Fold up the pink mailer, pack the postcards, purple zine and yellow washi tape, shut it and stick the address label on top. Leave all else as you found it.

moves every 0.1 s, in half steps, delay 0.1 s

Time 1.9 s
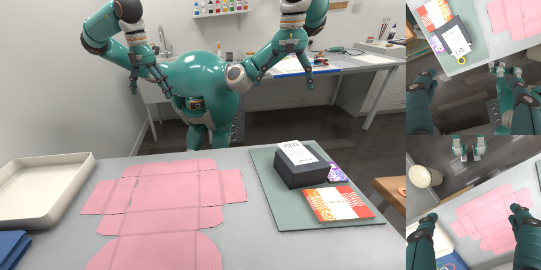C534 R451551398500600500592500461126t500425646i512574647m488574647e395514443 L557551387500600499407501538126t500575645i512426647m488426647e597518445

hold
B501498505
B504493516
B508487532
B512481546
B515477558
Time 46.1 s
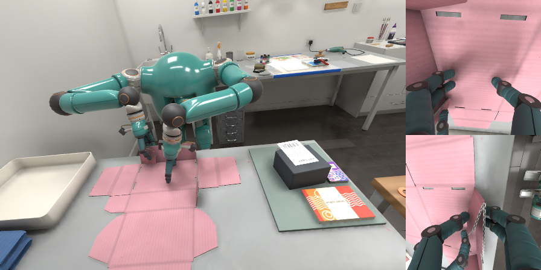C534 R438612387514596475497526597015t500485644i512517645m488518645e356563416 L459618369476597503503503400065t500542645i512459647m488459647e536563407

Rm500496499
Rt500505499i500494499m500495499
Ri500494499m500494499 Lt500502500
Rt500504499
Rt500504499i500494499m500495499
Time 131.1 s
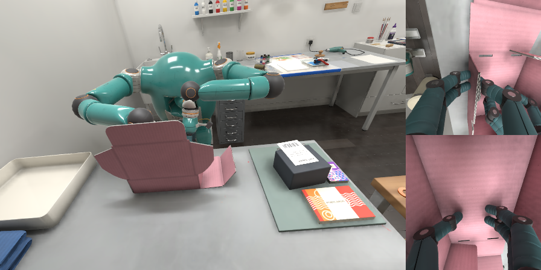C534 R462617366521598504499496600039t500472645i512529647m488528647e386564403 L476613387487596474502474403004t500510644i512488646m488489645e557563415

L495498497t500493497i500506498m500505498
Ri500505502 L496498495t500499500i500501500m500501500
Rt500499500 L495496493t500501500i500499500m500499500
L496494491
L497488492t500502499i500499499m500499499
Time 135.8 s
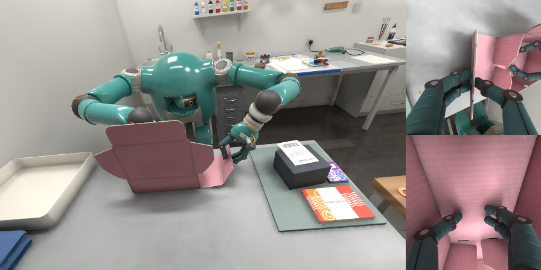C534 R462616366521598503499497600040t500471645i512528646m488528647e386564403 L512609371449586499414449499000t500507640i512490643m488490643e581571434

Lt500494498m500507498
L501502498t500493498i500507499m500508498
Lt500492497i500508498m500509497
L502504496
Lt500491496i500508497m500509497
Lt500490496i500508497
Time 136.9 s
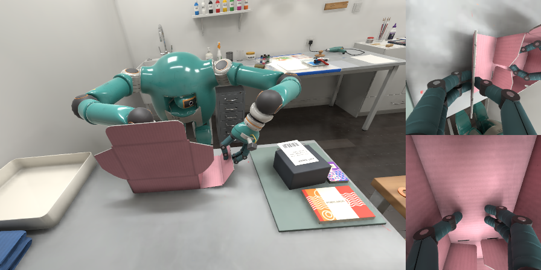C534 R462616366521598503499497600040t500471645i512528647m488528647e386564403 L513609371449586499414449499000t500507642i512491645m488491645e582571434

L490500497501500485500
Rt500497500 L481498497501500471500
L474496498502500465500
L470496498502500465500t500489495m500511496
Rt500498501 L466498496502500467500
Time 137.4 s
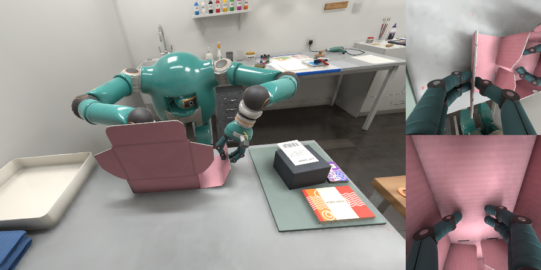C534 R462617366521598504499497600040t500471645i512528646m488528647e386564403 L509608371468595499405468499000t500507643i512491645m488491645e574567426

L465500498499500468500
L470492498495500470500
L474484498492500473500
L476480499491500479500
L473476499490498485500
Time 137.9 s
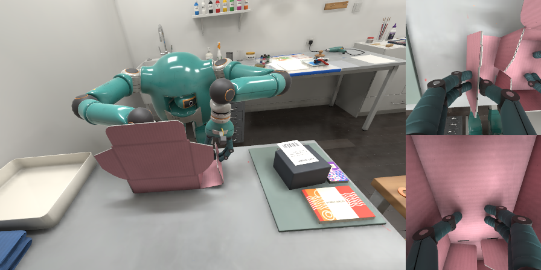C534 R462617366521598503499497600040t500471645i512528646m488528647e386564403 L503605371495600495400495499000t500507644i512491645m488491645e563561418

L471474499489498487500
Rt500498501 L467472498488500489500
L462472498487500491500t500487492i500508497
L458476498486498493500e469476486
L454480498487498495500
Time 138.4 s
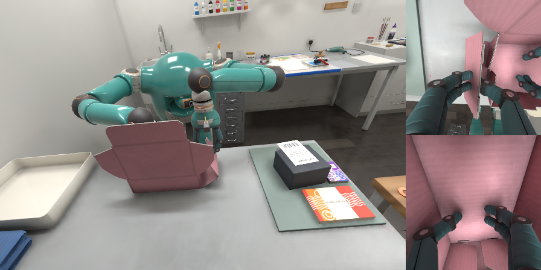C534 R462616366521598503499497600040t500471645i512528646m488528647e386564403 L495597371507598484400506498000t500508644i512492645m488491645e555555414

L454484498486500497500
Rt500499501 L467494498t500485492i500506498m500512496
hold
L496508498
hold
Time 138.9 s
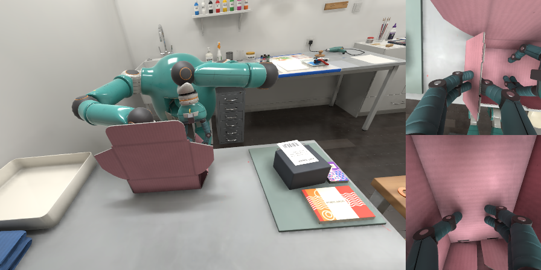C534 R462616366521598503499497600040t500471645i512528647m488528647e386565403 L488593371510597476401509497000t500509644i512493645m488490645e550553412

Lt500488494i500504499m500509497
L501510498t500496498i500501499m500503499
L505510498t500501500i500499500m500499500
L508510497499500502500t500502500i500498500m500498500
Ri500505502 L508506497t500500499i500500499m500499500
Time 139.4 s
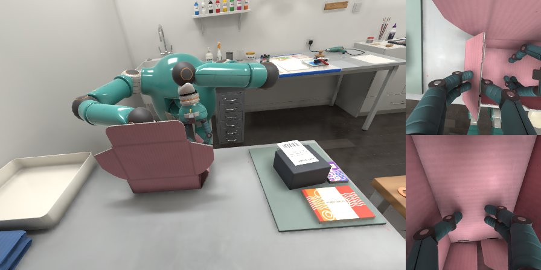C534 R462616366521598503499497600039t500471646i512528647m488528647e386565403 L489594371510597476400509497003t500510645i512492645m488489645e551553413

L510496498t500501500i500499500m500499500
L513486498t500507500i500493500m500494500
L520464497t500519501i500483501m500482501e515466515
L527446496500500504500t500506501i500493501m500494501e519456519
L531450492501504516500t500510501i500489501m500490501e538474527
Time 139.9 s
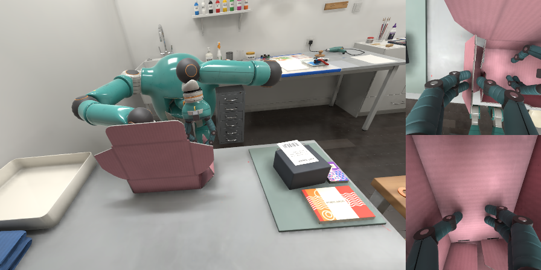C534 R462617366521598503499497600039t500472645i512529646m488528647e386565403 L492590371509597476400509497016t500517645i512485645m488482646e554550415

Rt500498501i500504503 L536468487503508529500t500507500i500491501m500494500
L541492483505510543500m500494500
L543508478503510554500
L557522478502506557500
L572530479500500556500
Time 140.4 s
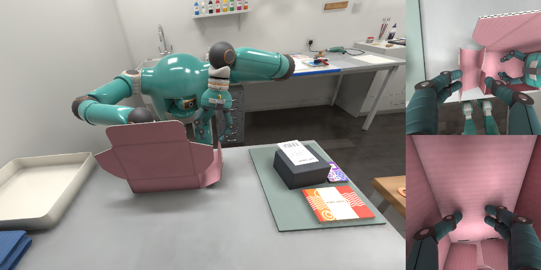C534 R462616366521598503499497600039t500471646i512528646m488528647e386565403 L501583368477595478403477503040t500529645i512472647m488472646e570552425

Ri500504503 L587540480500492556500
L591542482498488551500
L560528489498490530500
L521510495
Rt500498501
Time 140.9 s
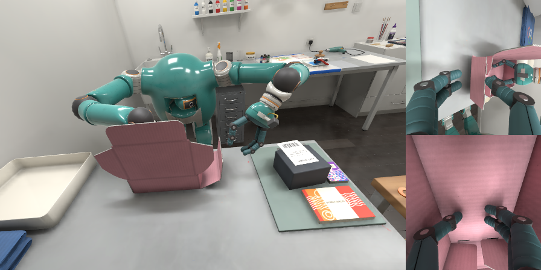C534 R462616366521598503499497600039t500471646i512528647m488528647e386565403 L521591364439575475422437499042t500530645i512471647m488471646e589563444

hold
Rt500498500 L497510496
L494538495
L487564491502500501500t500501500i500499500m500499500
L479568489499500506500e499522497
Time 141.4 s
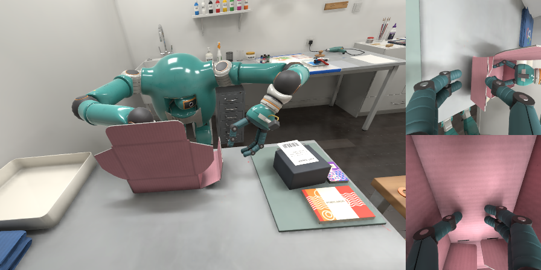C534 R462616366521598503499497600040t500471645i512528646m488528647e386565403 L520596364439575475423437499042t500530645i512471647m488471646e589566444

L472554490496498512500t500502500i500498500m500498500
L460532490495496518500t500501500
L449514489494494524500
L446500487493490526500
L447494490491488525500
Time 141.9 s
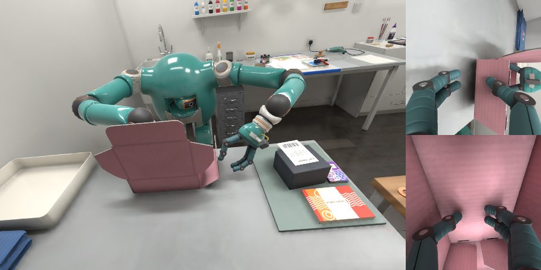C534 R462617366521598504499496600040t500471645i512528646m488528647e386565403 L511605362430565470432427499044t500531645i512469647m488470646e589571443

L446492492491490518500
L445494494493490510500t500502500
Rt500499501 L446496492493490501500t500502501
L447500493493490492500
L454504494495492484500t500502501
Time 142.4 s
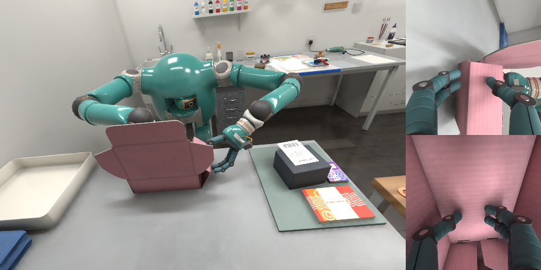C534 R462617366521598504499496600040t500471645i512528646m488528647e386565403 L496603360426553459442419499045t500532645i512469647m488469646e587573441

L460508495495494479500t500499500i500501500
L466508496495494475500t500495499i500503500m500504500
L473510495497494471500t500492498i500505499m500505499
L480512496497496467500
L485512494496496464500e467476464
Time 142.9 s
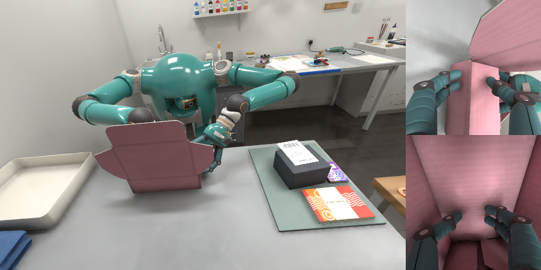C534 R462616366521598503499497600040t500471645i512528646m488528647e386565403 L486604360441564451427432500043t500531645i512471647m488469646e580569432

L487516495496496464500i500501500m500504500e461482462
Rt500499501i500505502 L488520496496496464500t500499500e460488463
L491526495494496463500
L491528495494496465500
L493536496492496469500t500498500i500502500m500506500
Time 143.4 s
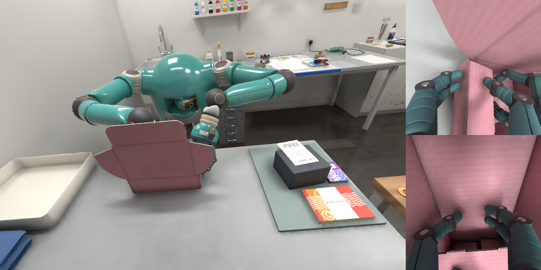C534 R462617366521598503499497600039t500472645i512528646m488528647e386565403 L483607359469577444407463500037t500526644i512474646m488470646e568564421

L497538496492496473500
Ri500504503 L499536497492496476500t500497500i500503500
Rt500498501 L502530496494498477500t500496499i500504499m500507499
L504526497494498477500t500495499i500505499m500507499
L506524497494498477500t500494499i500506499m500507499
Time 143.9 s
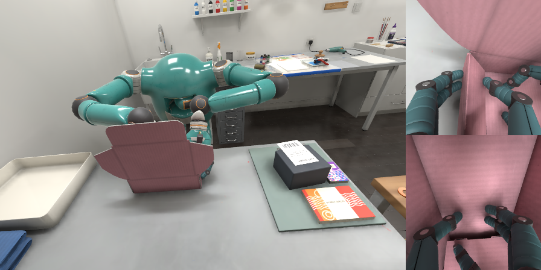C534 R462616366521598503499497600039t500471646i512528646m488528647e386565403 L483614358489577437401485499032t500524644i512476646m488474646e560565416

L511522497495500479500t500494499i500506499m500506499
L515520497496500482500t500494499i500507499m500506499
L515516497t500493499i500507499m500506499
L514514496501498494500t500492498m500506499
L509512496t500490498i500505499m500506499
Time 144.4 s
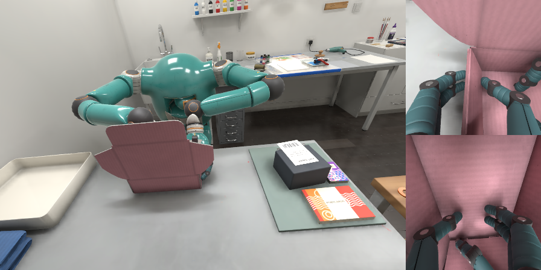C534 R462616366522598503499497600040t500471646i512528646m488528647e386565403 L485616358499574432400498500022t500520643i512482645m488481645e558565415

Lt500489497i500505499m500506499
Lt500489497i500506499m500506499
Lt500488496i500508498m500508498
Lt500488496i500508498m500508498
Lt500487495i500509497m500509497
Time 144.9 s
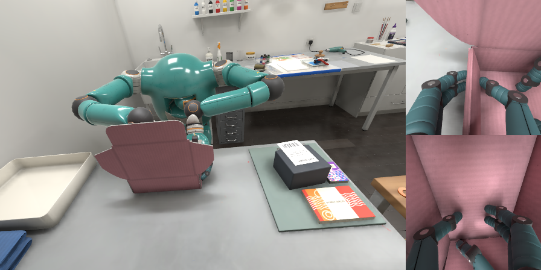C534 R462616366521598503499497600040t500471646i512528646m488528647e386565403 L485616358500574432400500499016t500518644i512484645m488484645e558565414

Lt500486495i500509497m500510497
Lt500485495i500510497
Lt500484494i500511497m500511496
L506508497
Ri500505503 Lt500483493i500512496m500513496
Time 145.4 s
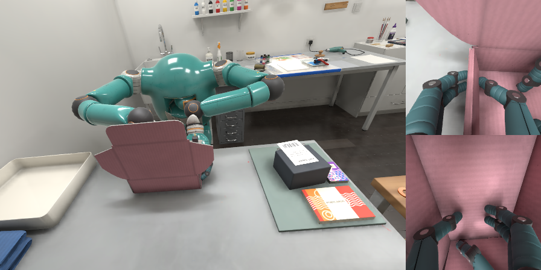C534 R462616366521598503499497600040t500471646i512528646m488528647e386565403 L485616358500574432400500499013t500516644i512486645m488485645e558565415

hold
L505510496500500500500t500481492i500513495m500514495
L505512496489500499500
L505514496480498499500
L505520496479498500500i500514495m500514494
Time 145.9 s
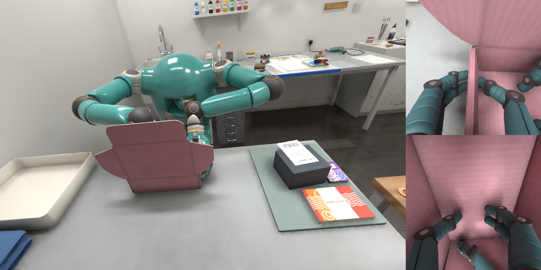C534 R462616366521598503499497600040t500471646i512528646m488528647e386565403 L486616358500571429400500500011t500514644i512486645m488487645e558566415

Rt500498500 L504528497480500499500t500483492i500515494m500516494
Lt500485492i500516494
L504530497487502500500
Lm500515495
hold
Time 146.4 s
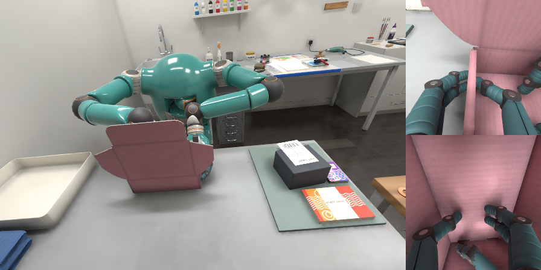C534 R462617366521598503499497600040t500471645i512527646m488528647e386565403 L486616358502567425400500498004t500508642i512487645m488487645e558567414

Rt500499501i500506503 L504532497t500489495i500513495m500513496
L504540497t500493497i500510497m500510497
L503546499t500495498i500508498m500508498
Lt500497498i500507498m500506498e505526503
Rt500500501 Lt500498499i500506498m500505499
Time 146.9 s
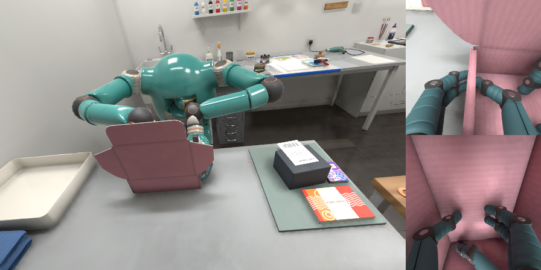C534 R462616366521598503499497600040t500470645i512527646m488528647e386565403 L486616358502566425400500497005t500509643i512487646m488487645e557568414

Ri500507503 L504546497487504500500t500499500i500505499m500505499
Lt500499500m500505499
Lt500501500i500505499m500505499
Lm500505499
R496522498t500502500i500502502m500499500 L504540500i500504499m500503499
R496492500t500506499i500496500m500495499 L504530500489502499500t500499500i500501500m500501500
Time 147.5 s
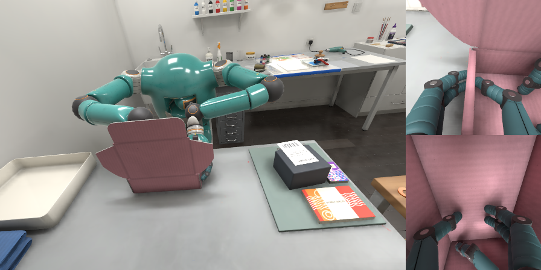C534 R462616366521598503499497600040t500471646i512527646m488528647e386565403 L485617358501566425400499498007t500509643i512485646m488485646e557567414

R494456503t500511497i500492498m500491498 L504518500492502498500t500501500i500499500m500499500
R492414507t500513496i500489497m500490497 L505506498492502498500t500502500i500497500m500498500
R487396516t500499501i500499500m500501501 L505496498491502500500t500504500i500496500m500496500
R481410519498500499500i500503501m500504501 L504492500
R485452510t500493502 L504496502t500505501i500499500m500498500
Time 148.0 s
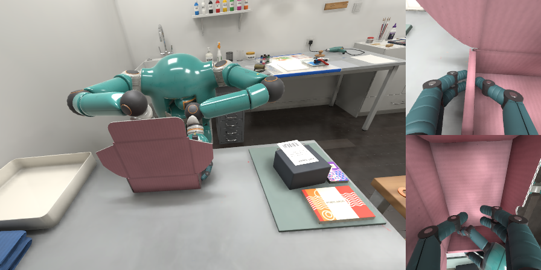C534 R460601368521598503499497600021t500482643i512519645m488519645e384557404 L485616358501566425400500499011t500511643i512483646m488483646e558567415

L502500501t500505502i500499500
R500504500500498500500 Lt500506502
hold
R500502500 Lt500503501
R496496503 L500498500t500505500i500496500m500496500
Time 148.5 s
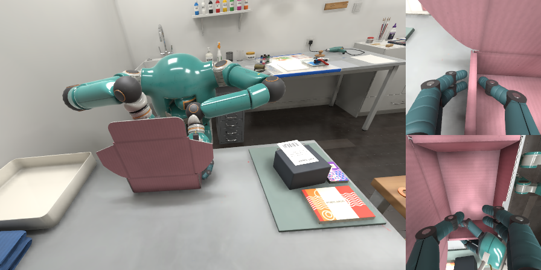C534 R458595370522598502498498600032t500475645i512524646m488524646e382554405 L486615358500564423400500499020t500518645i512481646m488481646e559567415

R464468522492500498500 L502482505t500510500i500491500m500491500
R425436544484500496500 L502464513t500509500
R406434555480500494500 L502442522
R407452553481500492500 L502430526501500498500
R410464550483498493500 L519436519507500499500
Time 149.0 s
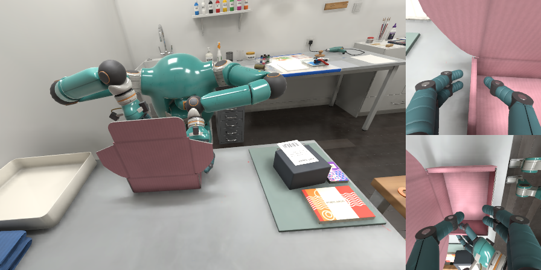C534 R443583379525596490499511599032t500475645i512524646m488524646e360549416 L486605361500564423400500499038t500528645i512473646m488473646e560560416

R410466550482498495500 L540450510513500500500
R410466550482498495500 L564466498520500501500
R410466550482498495500 L587482489525498500500e555470549
R410464550483498493500e422480622 L600492482530498500500
R410464550483498493500 L603494480531498501500
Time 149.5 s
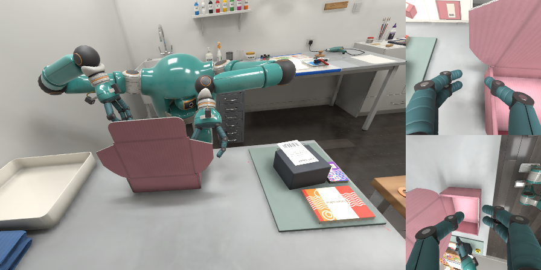C534 R420574391530592475498527596032t500475645i512524646m488524646e339546437 L500595362501574433400500499039t500529645i512472646m488472646e571553425

R411464548480500494500 L604492478530498502500
R415470546482500495500 L605498481531500501500
R446478530488500496500 L606496479531500501500
R481492510 L604496478530500500500
L605498476530500500500
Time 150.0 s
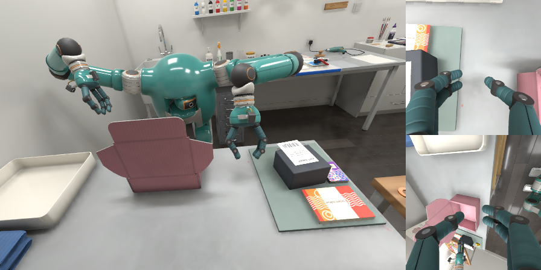C534 R399565404535585460500543590032t500475645i512524646m488524646e327541475 L532594357501592460400500497039t500529645i512472646m488472646e581551435

R499502497 L604498478531498501500
L604496478530498498500
L602496477530500498500
L592496480525500500500
L576498484521498500500
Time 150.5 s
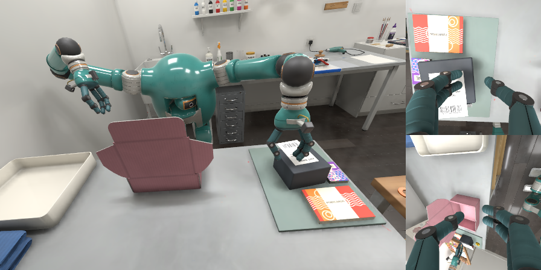C534 R399565403534585460500543590032t500475645i512524646m488524646e327541474 L560593351501599489400500497039t500529645i512472646m488472646e574551428

L568498486519498499500
R500500500 L543498491513500498500
L518500496
hold
hold
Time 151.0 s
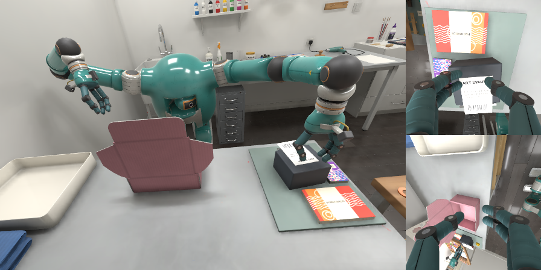C534 R399565403534585460500543591032t500475645i512524646m488524646e327541474 L572593349501600500400501497039t500529645i512472646m488472646e567551422

hold
hold
L499500502
R499498502
hold
hold
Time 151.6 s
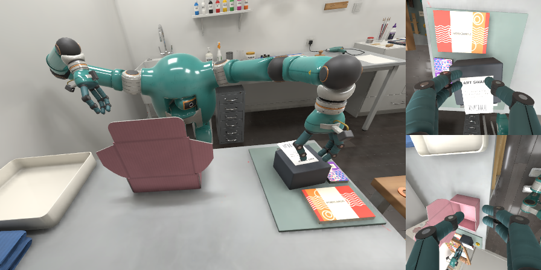C534 R399565403534585460500543591032t500475645i512524646m488524646e327541474 L572593349501600500400501496039t500529645i512472646m488472646e567551422

hold
B503501500
B513505500
R501502498 B527511500
B538516500
B543518500
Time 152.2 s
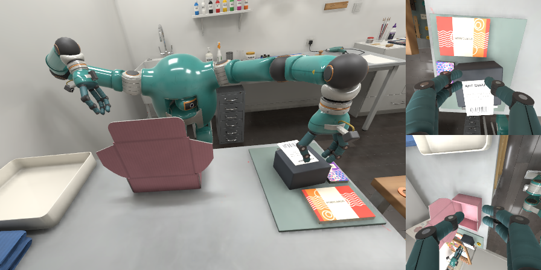C534 R402565397535585460500543590032t500475645i512524646m488524646e331541465 L575592342502600499400502496039t500529645i512472646m488472646e572551413

B540516499
L498496504 B529511499
B513505500
hold
hold
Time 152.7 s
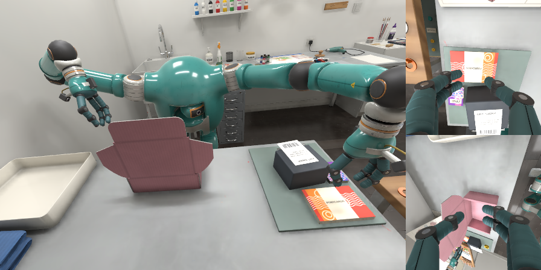C534 R409566380534585461500542591032t500475645i512524646m488524646e337541452 L582593326501600500400501497039t500529645i512472646m488472646e577551399

hold
hold
hold
L500500500
hold
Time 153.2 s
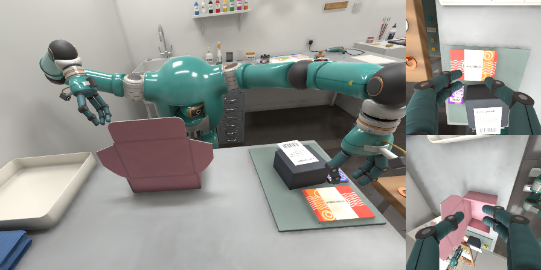C534 R409565381534585460500542591032t500475645i512524646m488524646e337541452 L582593327501600500400501496039t500529645i512472646m488472646e577551400

hold
hold
Lt500510502i500490502m500490502
Lt500534502i500468502m500468502
Lt500556492i500445494m500445494
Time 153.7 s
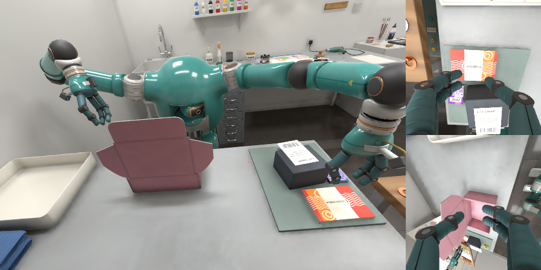C534 R409565381534585460500543591032t500475645i512524646m488524646e337541452 L582593327501600500400501496042t500530645i512471647m488471646e577551400

Lt500560481i500439483m500442486
Lt500544478i500454480m500458483
Lt500524484i500473484m500473484
Lm500486490
hold
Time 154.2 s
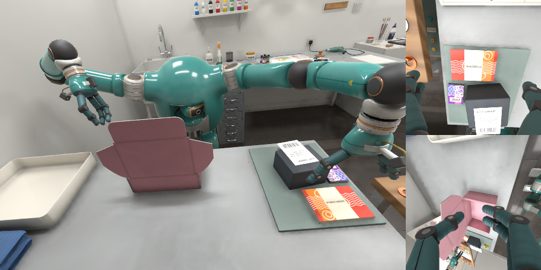C534 R409565381534585460500543591032t500475645i512524646m488524646e337541452 L582593327501600500400501496126t500593633i512402632m488406634e577551400

Lt500505496
Re501484507 Lt500501498i500502501m500502501e504492502
L500512500t500491508i500512507m500512508
L500528500t500499500i500502501m500501501
L502540501t500499500i500501500m500501500
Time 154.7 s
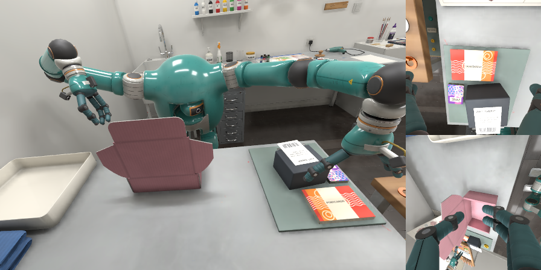C534 R409565381534585460500543590032t500475645i512524646m488524646e337539453 L582595327501600500400501497126t500597630i512404633m488404633e578551401

L502534501t500494504i500505502m500504501
L501536503t500496504i500505503m500504502
L501536503t500497503i500506503m500506503
L500538500500498500500t500497503i500504503m500504503
L500538500t500499501i500502501m500502501
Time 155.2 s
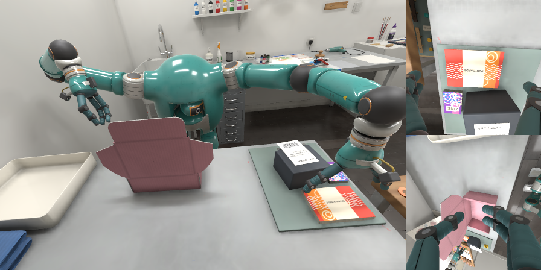C534 R409565381534585460500543590032t500475645i512524646m488524646e337539453 L582605328502600500400502496126t500594633i512408635m488408635e581556402

L500538500
L500538500t500495504i500504504m500504504
L500540500i500504503m500504503
L499540502t500495504m500505504
L500528500t500496502i500504502
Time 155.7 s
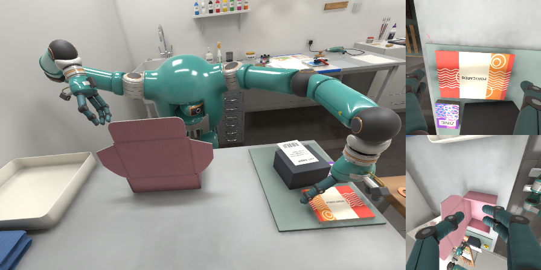C534 R409565381534585460500543590032t500475645i512524646m488524646e337539453 L582614328502600500400502496126t500589637i512412638m488411638e582559402

Lt500498501i500501501m500501501
Li500501501m500501501
hold
Lm500501500
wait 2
L500498500
hold
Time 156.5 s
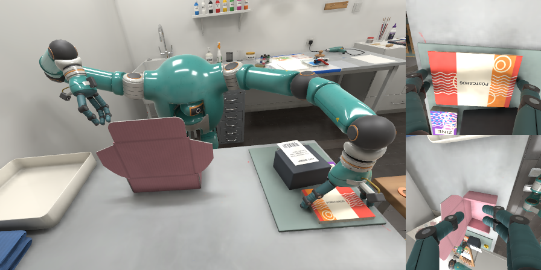C534 R409565381534585460500543590032t500475645i512524646m488524646e337539453 L582618328502600500400502496126t500586639i512415640m488415640e582561402

hold
L499502502
L500504500
L500504500
hold
hold
